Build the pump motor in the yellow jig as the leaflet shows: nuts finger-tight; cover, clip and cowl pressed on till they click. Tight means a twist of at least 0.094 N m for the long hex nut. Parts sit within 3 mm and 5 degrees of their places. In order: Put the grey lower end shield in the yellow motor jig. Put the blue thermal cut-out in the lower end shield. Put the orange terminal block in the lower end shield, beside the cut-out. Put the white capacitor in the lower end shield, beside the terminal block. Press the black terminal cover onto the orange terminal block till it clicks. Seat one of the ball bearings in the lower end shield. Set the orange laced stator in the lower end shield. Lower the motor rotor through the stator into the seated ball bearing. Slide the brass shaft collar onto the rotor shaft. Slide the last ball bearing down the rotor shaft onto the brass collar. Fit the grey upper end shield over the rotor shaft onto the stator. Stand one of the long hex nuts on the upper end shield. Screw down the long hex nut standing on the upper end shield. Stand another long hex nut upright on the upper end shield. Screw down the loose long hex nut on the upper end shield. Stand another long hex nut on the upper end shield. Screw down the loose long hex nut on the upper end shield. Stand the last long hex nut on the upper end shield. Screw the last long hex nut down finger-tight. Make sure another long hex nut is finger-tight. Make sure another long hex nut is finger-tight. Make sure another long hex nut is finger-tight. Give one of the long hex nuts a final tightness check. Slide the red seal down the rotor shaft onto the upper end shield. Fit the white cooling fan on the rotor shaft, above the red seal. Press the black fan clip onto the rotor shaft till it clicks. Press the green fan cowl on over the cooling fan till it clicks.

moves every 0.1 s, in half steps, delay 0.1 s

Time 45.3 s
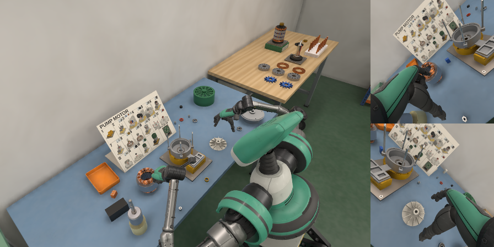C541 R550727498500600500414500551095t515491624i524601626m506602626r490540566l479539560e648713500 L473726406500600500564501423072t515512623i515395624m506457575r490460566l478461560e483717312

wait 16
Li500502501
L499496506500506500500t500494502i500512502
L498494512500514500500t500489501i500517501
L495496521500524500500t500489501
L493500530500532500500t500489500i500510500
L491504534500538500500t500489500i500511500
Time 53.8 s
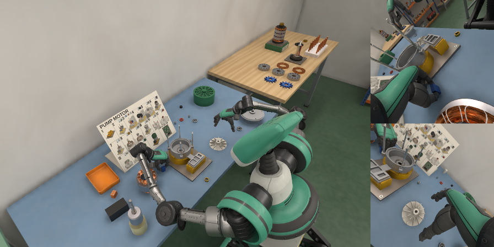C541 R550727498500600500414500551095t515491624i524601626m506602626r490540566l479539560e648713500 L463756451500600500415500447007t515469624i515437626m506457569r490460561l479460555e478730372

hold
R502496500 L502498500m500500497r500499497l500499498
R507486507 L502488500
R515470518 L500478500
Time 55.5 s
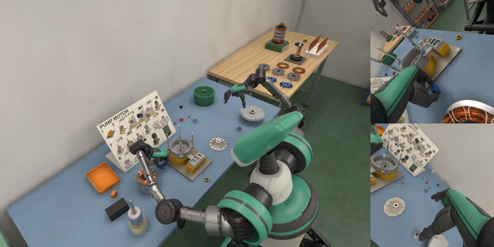C541 R565698515500600500414500551095t515491624i524601626m506602626r490540566l479539560e647709501 L463751451500600500415500447008t515469624i515437626m506455563r490457556l478458551e478728373

Le492484491
R500498500 Le490476487
Le490476485
hold
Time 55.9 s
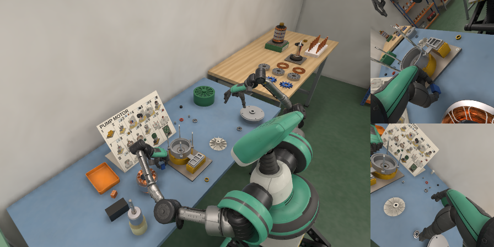C541 R565698515500600500414500551095t515491624i524601626m506602626r490540566l479539560e647708501 L463751451500600500415500447008t515469624i515437626m506455563r490457556l478458551e477725371

hold
hold
L502478500
L502454500
L500424500
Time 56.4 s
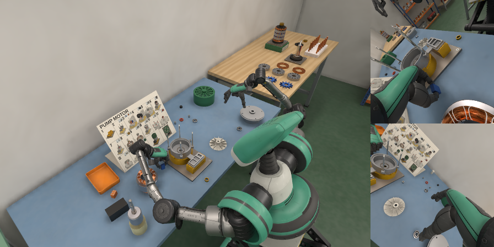C541 R565698515500600500414500551095t515491624i524601626m506602626r490540566l479539560e647708501 L463750451500600500415500447008t515469624i515437626m506455563r490457556l478458551e476723370

L500406500e495450517
L500392500
L500386500
L500384500
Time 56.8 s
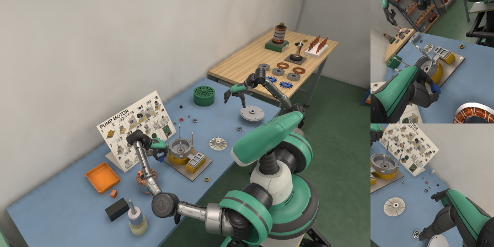C541 R565698515500600500414500551095t515491624i524601626m506602626r490540566l479539560e646709501 L463732451500600500415500447008t515469624i515437626m506455563r490457556l478458551e475714373

L502382500
L508386501500494500500
L515394504500486500500
L525428504500474500500e499466492
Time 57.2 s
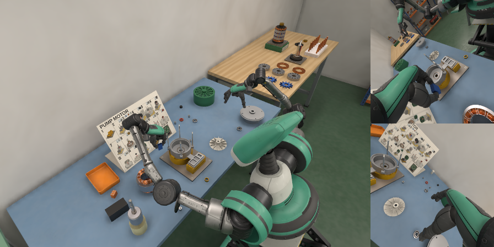C541 R565698515500600500414500551095t515491624i524601626m506602626r490540566l479539560e646709501 L463708451500600501416500446008t515469624i515437626m506455563r490457556l478458551e478701380

L533462505498464500500
L535488506500460500500
L536496508500460500500
L538500508500460498500
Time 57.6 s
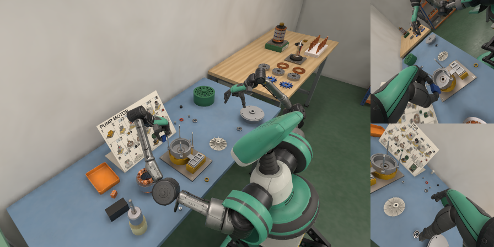C541 R565698515500600500414500551095t515491624i524601626m506602626r490540566l479539560e646709501 L469698452500600500430500429008t515469624i515437626m506455563r490457556l478458551e476698376

L540498508500460498500
L539500506502460500500
L537500506502460500500
L538500508500460500500
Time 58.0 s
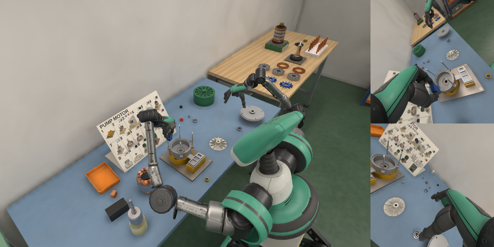C541 R565698515500600500414500551095t515491624i524601626m506602626r490540566l479539560e646709501 L477698454500600500453500412008t515469624i515437626m506455563r490457556l478458551e474702370

L538498508500460500500
L540498508500460500500
L539498506500460500500e498488490
L537500506500460500500e499486494
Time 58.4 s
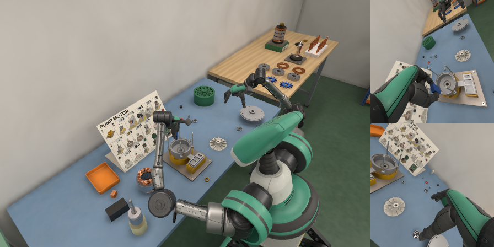C541 R565698515500600500414500551095t515491624i524601626m506602626r490540566l479539560e646709501 L485698456500600500480500402008t515469624i515437626m506455563r490457556l478458551e473702367

L538498508500460500500e502484500
L538500508500460498500
L540496508500460500500
L540500508500460500500
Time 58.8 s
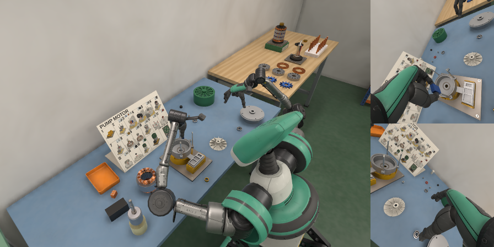C541 R565698515500600500414500551095t515491624i524601626m506602626r490540566l479539560e646708501 L493698457500600500509500400008t515469624i515437626m506455563r490457556l478458551e474699367

L540500508500460500500
L538500508500460500500
L537498506500460500500
L540498508500460500500
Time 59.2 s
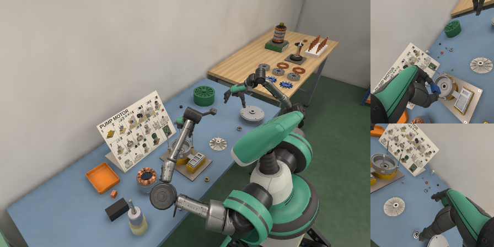C541 R565698515500600500414500551095t515491624i524601626m506602626r490540566l479539560e646708501 L500698459500600501537500407008t515469624i515437626m506455563r490457556l478458551e475695371

L540500508498460500500t502486496i502514495e521454527
L538502508498460500500e524442520
L535510506500462500500e525440514
L531544505500468500500e516470514
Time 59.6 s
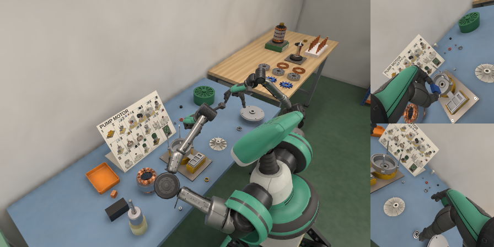C541 R565698515500600500414500551095t515491624i524601626m506602626r490540566l479539560e646709501 L508698461500600500561500421008t516469624i515438625m506455563r490457556l478458551e479686377

L525578504500474500500
L514606502
L504612499500496500500
L500608498
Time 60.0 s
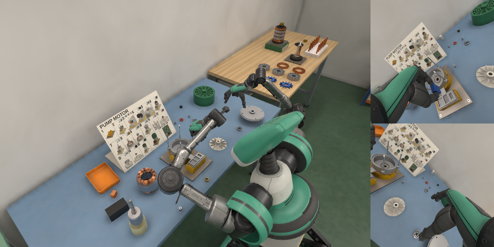C541 R565698515500600500414500551095t515491624i524601626m506602626r490540566l479539560e646709501 L514712462500600500575500434008t516469624i515438625m506455563r490457556l478458551e481686380

L502596498e489540496
L502574498e493528497
L500550498e495518497
L500526500
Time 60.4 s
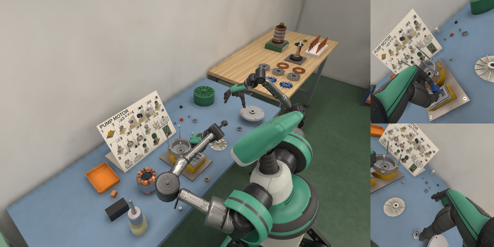C541 R565698515500600500414500551095t515491624i524601626m506602626r490540566l479539560e646708501 L513732462500600500575500434008t516469624i515438625m506455563r490457556l478458551e478694379

L500508500
hold
hold
hold
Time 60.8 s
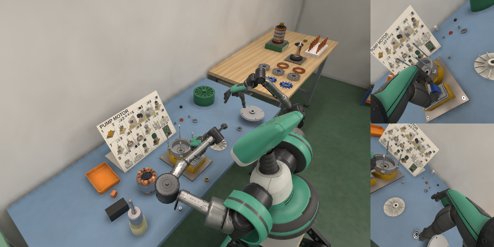C541 R565698515500600500414500551095t515491624i524601626m506602626r490540566l479539560e646709501 L513736461500600500575500434008t516469624i515438625m506455563r490457556l478458551e478696379

hold
L500500500
L498504498502498498500
L497508496504498497500
L497510496
